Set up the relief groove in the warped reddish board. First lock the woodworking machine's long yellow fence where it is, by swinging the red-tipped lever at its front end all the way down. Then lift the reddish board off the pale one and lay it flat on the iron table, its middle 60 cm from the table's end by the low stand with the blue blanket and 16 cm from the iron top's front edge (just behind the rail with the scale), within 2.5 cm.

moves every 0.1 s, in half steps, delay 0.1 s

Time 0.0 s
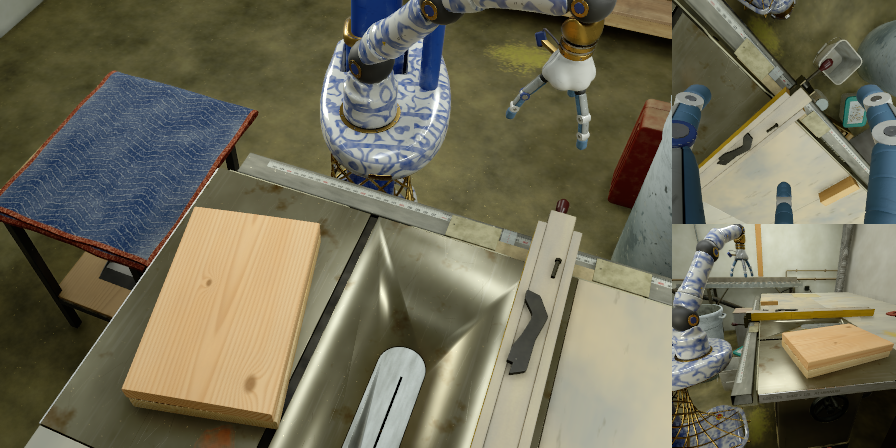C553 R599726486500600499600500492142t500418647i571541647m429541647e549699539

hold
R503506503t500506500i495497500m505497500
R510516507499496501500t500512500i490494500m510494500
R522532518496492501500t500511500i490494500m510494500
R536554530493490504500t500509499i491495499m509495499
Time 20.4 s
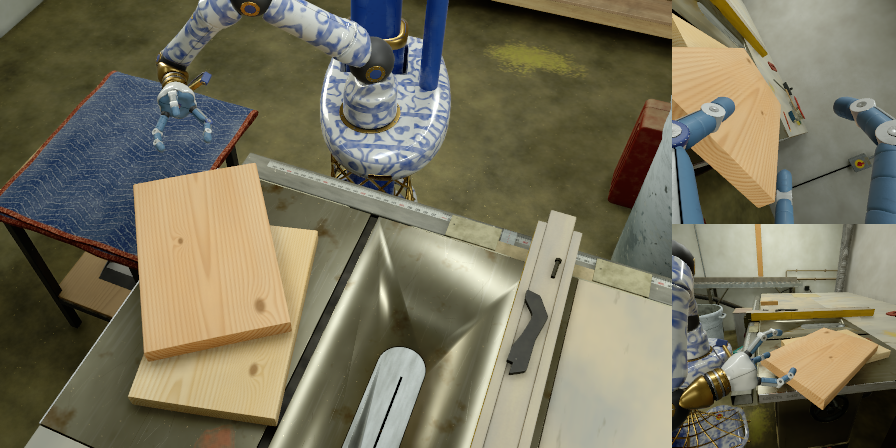C553 R408769520524500403416450479104t500440647i552530646m448530647e450714568

R500512500e494504511
R500530500e487512521
R497556500e475528535
R497580500e466544543
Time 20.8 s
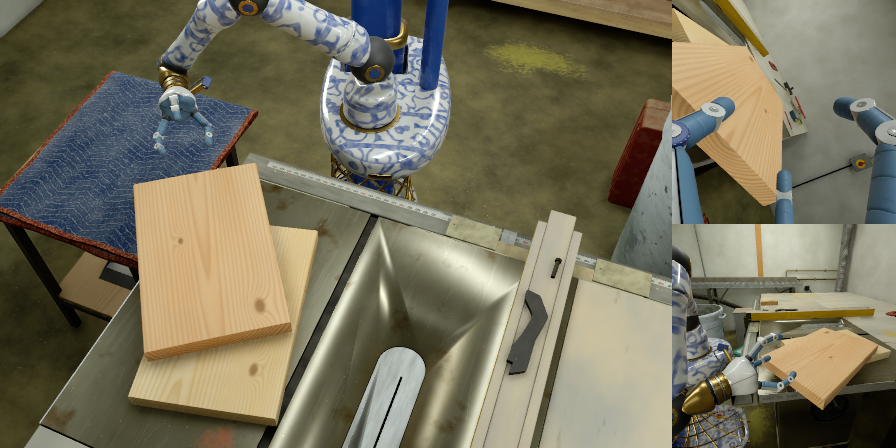C553 R408774520524500403416450479104t500440647i552530646m448530647e449715570

R497596500e462560530
R499602496
R504592480
R510570461
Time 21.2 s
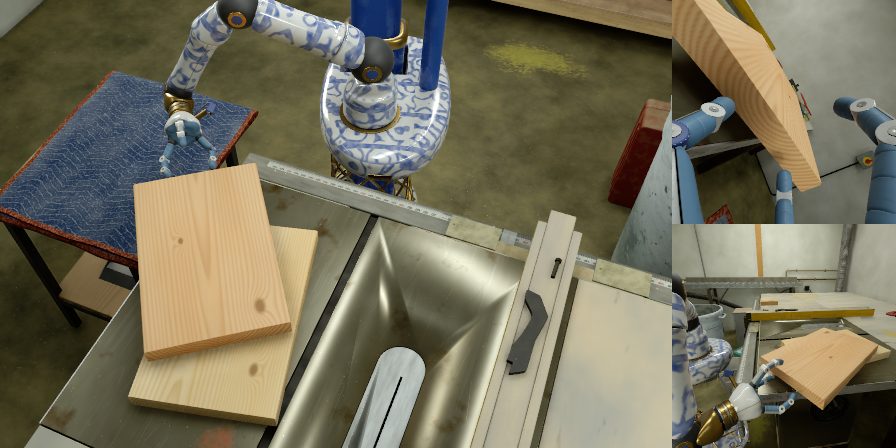C553 R408795519525500403416450479104t500440647i552530646m448530647e441728576

R516538438
R520512421
R520500421
R519500427
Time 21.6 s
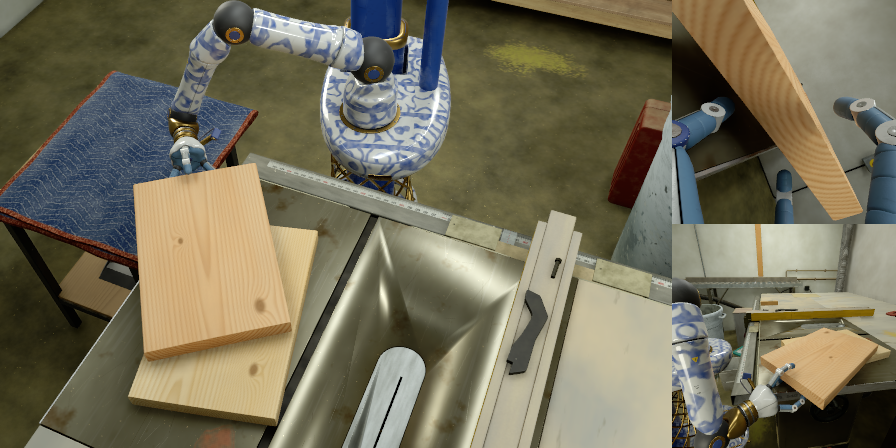C553 R411802505525500403416450479104t500440647i552530646m448530647e438734570

R518502431
R515500437500502500500
R513494452497502500500
R508486471494500500500
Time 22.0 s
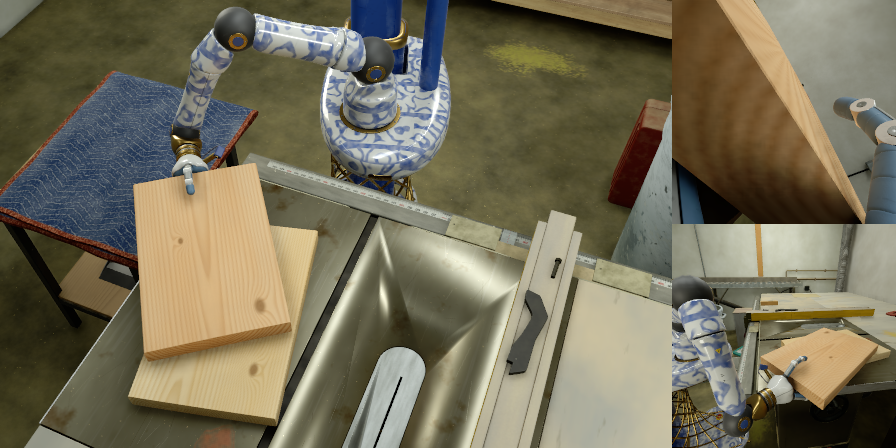C553 R414802491524500403416450479104t500440647i552530646m448530647e440733563

R505480479493500498500
R505478482492500497500
R505476485492500497500
R505476485493500498500t500504500i497498500m499500500
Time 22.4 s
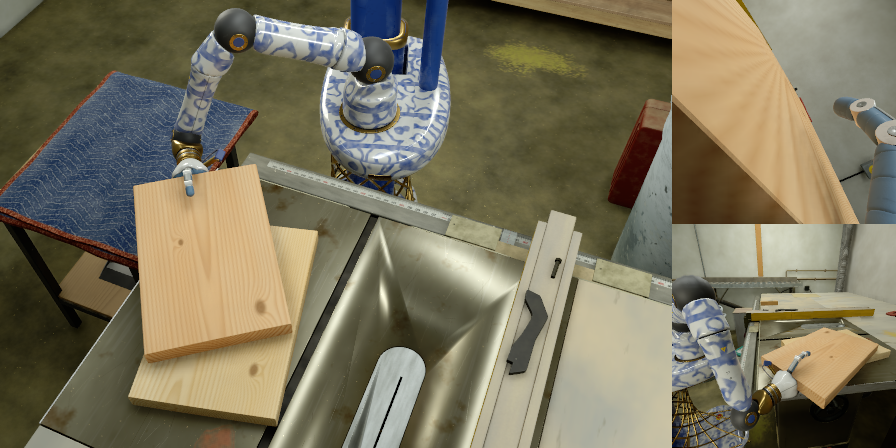C553 R415798488524494403415451482104t500440647i552530646m448530647e440733561

Rt500506500i495497500
R502484496
Rt500505500i495497500
R501490499i495497500
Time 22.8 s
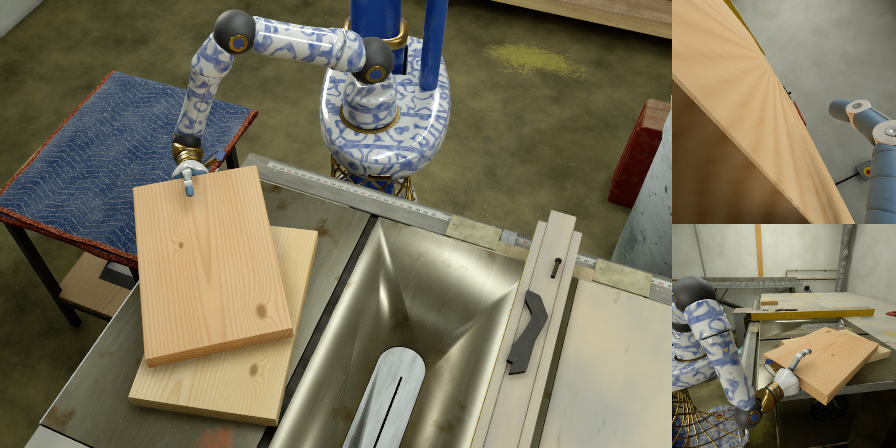C553 R416796486524490403415450484100t500441646i548527646m447530647e440733561

Ri495497500
Rt500501500i495497500
Ri495497500
Rt500501500i496497500
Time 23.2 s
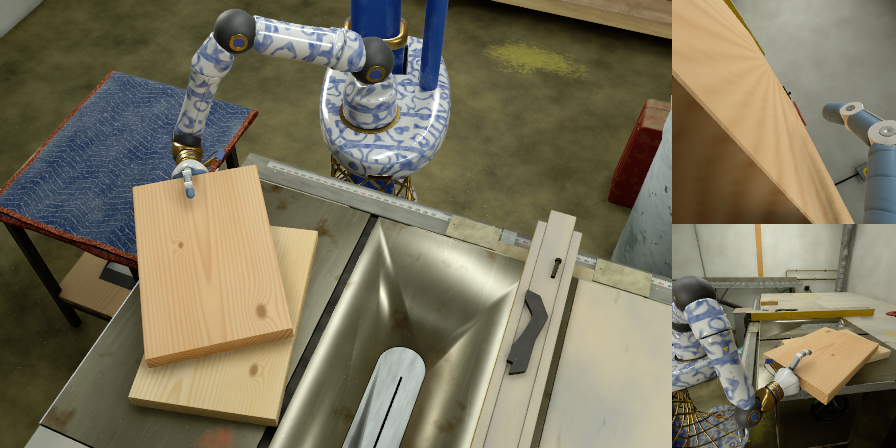C553 R416796486524490403415450484096t500440646i542524646m447530647e440733561

Ri496498500
Ri496498500
Ri496498500
Ri496498500
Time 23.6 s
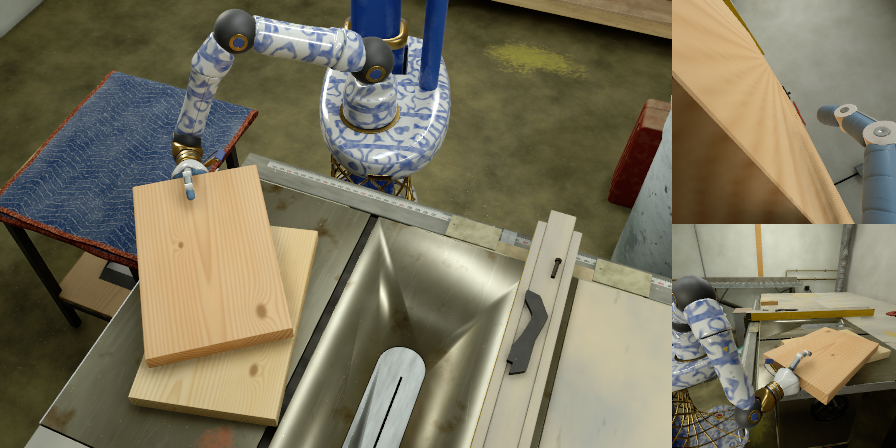C553 R416796486524489403415450484093t500440646i537522646m447530647e440733561

R501494499504500502500i496498500
Ri496498500
Ri496498500
Ri496498500
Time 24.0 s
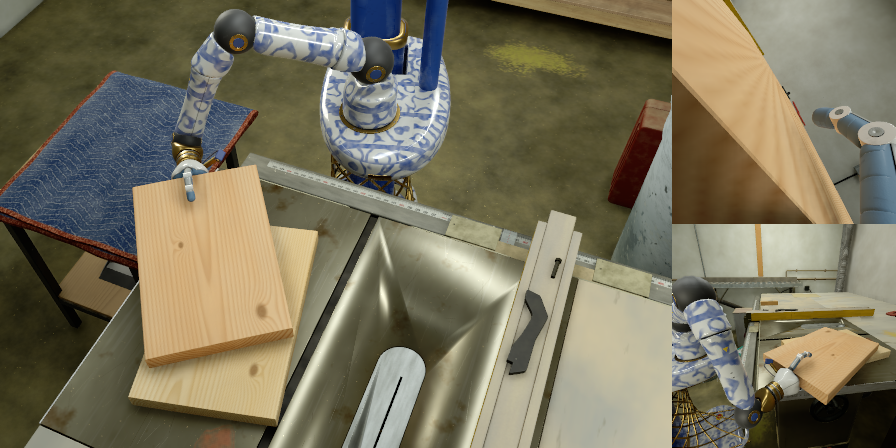C553 R415796486524489403415450485090t500440646i533519646m447530647e440733561

Ri496498500
Ri496498500
Ri496498500
Ri496497500
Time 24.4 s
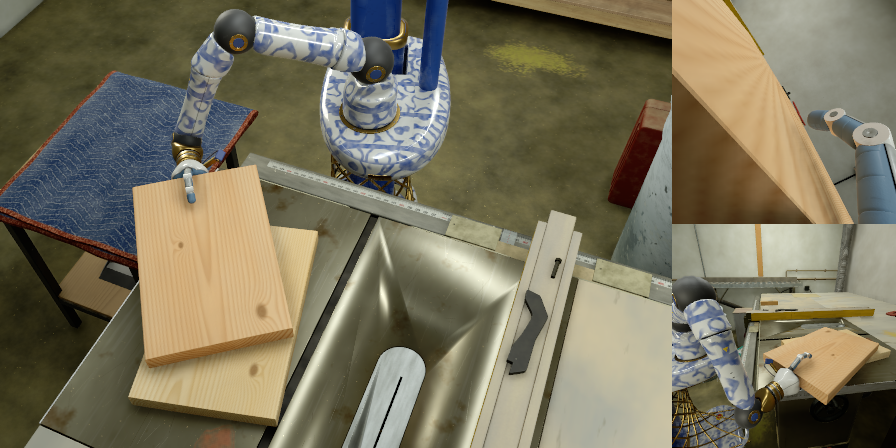C553 R416796486524489403415450485087t500440646i529517646m447530647e440733561

Ri496497500
Ri496498500
Ri496498500
Ri496498500
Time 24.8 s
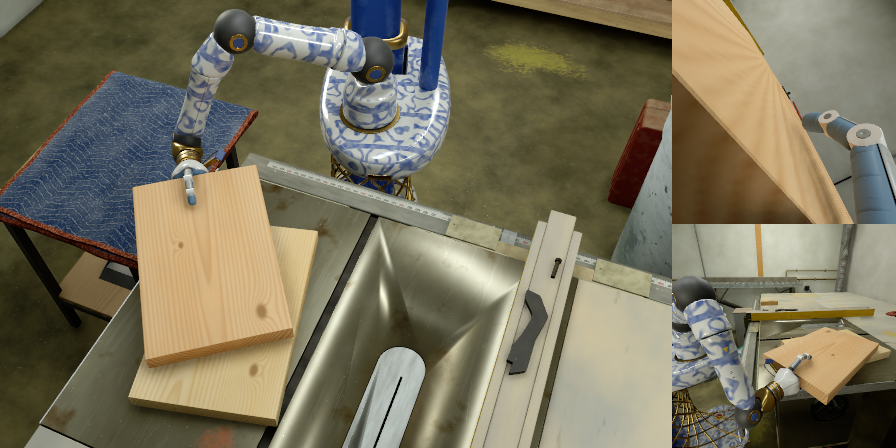C553 R416796486524489403415450485083t500440646i524514646m447530647e440733561

Ri496498500
Ri496498500
Ri496498500
Ri496497500
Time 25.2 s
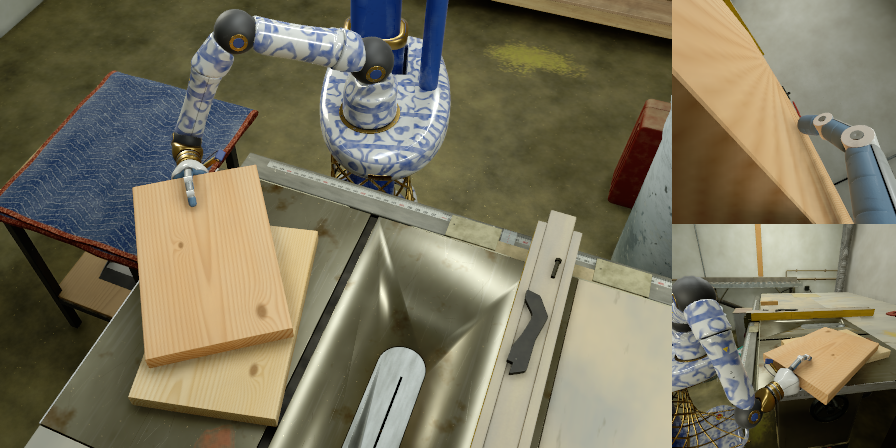C553 R416796486524489403415450485080t500440646i520512646m447530647e440733561

Ri496497500
Rt500510500i494496497m507497500
Rt500522499i482489489m523488498
Rt500534496i471483479m537480493
Rt500537494i468481475m539480490
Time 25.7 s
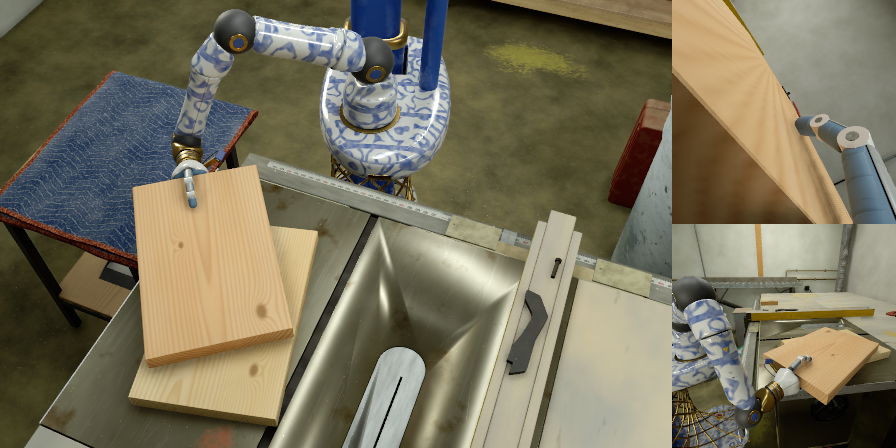C553 R416796486524489403415450485074t500441646i517510646m451526647e440733561

Rm534486491
Rm529493492
Rm526496494
hold
